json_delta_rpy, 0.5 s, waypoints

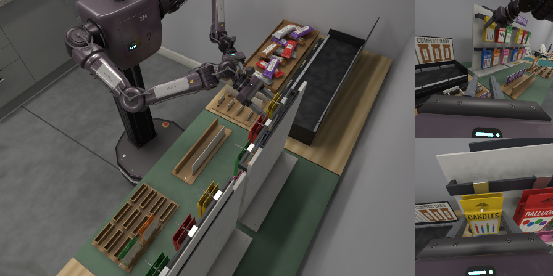R 736 118 331, 89 17 -42, 18 -98 0, 76. L 434 326 179, 86 -50 -6, -50 -87 0, 26. Base. Camera 1084 -567 1153, -41 42 -81, 72 69 0

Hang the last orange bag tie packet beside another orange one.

{"right": {"position": {"x": -4.6, "y": -1.3, "z": 1.9}, "rotation": {"roll": 0.0, "pitch": -0.1, "yaw": 0.0}, "grip": 0.82}, "left": {"position": {"x": -0.1, "y": -0.1, "z": 0.1}, "rotation": {"roll": 0.1, "pitch": 0.0, "yaw": 0.0}}, "base": {"forward": 0.0, "left": 0.1, "turn_left": 0.0}}
